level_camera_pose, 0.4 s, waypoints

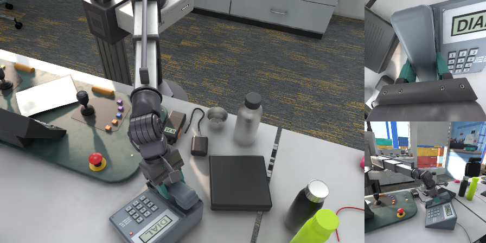R -30 746 384, 31 88 -36, -76 0 -66, 44. Base. Camera 843, 0 78 63, 100 0 0
R492686346531588464424500434044 B500500500

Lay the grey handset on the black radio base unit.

R492675346532588463424500434034
